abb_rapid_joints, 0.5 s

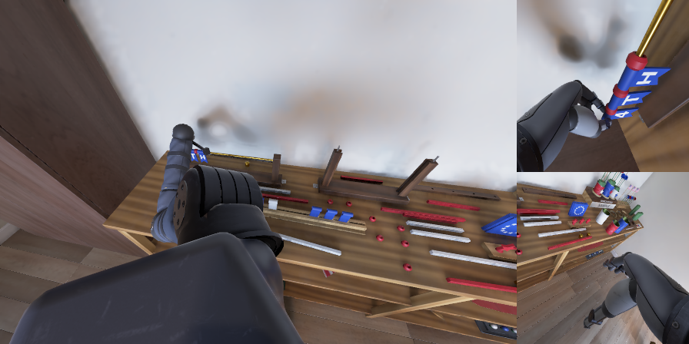R joints 72 48 -49 121 -121 102 -124, 511 -200 1177, 0 0 -100, 100 0 0, 96, tips 15 -12 123, 21 106 124, 4 106 125, -13 107 122, -28 104 102. L joints -32 25 87 96 11 -68 -25, -41 807 983, -56 32 -76, -50 -86 0, 3, tips 15 -35 124, 16 -61 126, 6 -44 66, -10 -42 58, -22 -41 53. Torso joints 776. Base. Head 70 46. Camera 78 76 1488, 24 65 -72, 94 -34 0
T_ROB_R: MoveAbsJ [72.1,48.1,-48.8,121.1,-121.4,102.4,-123.5], vmax, fine, tool0;
T_ROB_R: g_MoveTo 96.0;
T_ROB_R: Set_thumb [15.0,-12.0,123.1];
T_ROB_R: Set_index [21.1,105.6,124.2];
T_ROB_R: Set_middle [4.0,106.3,125.3];
T_ROB_R: Set_ring [-12.5,106.7,121.6];
T_ROB_R: Set_little [-28.1,104.4,102.2];
T_ROB_L: MoveAbsJ [-31.6,25.2,87.4,95.9,10.9,-68.4,-25.0], vmax, fine, tool0;
T_ROB_L: g_MoveTo 2.9;
T_ROB_L: Set_thumb [14.9,-34.7,124.5];
T_ROB_L: Set_index [15.6,-61.3,125.6];
T_ROB_L: Set_middle [6.4,-43.9,65.8];
T_ROB_L: Set_ring [-10.4,-41.8,58.3];
T_ROB_L: Set_little [-21.7,-41.0,52.9];
Set_torso [775.6];
Set_base [0.0,0.0,0.0];
Set_head [70.0,45.9];

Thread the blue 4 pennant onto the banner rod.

T_ROB_L: MoveAbsJ [-31.7,25.2,87.5,96.5,11.0,-69.1,-25.0], vmax, fine, tool0;
T_ROB_L: g_MoveTo 5.8;
T_ROB_L: Set_thumb [15.1,-32.1,124.8];
T_ROB_L: Set_index [15.6,-64.3,125.6];
T_ROB_L: Set_middle [6.3,-43.9,66.5];
T_ROB_L: Set_ring [-10.5,-41.3,58.2];
T_ROB_L: Set_little [-21.2,-40.9,52.7];
Set_head [69.9,45.8];
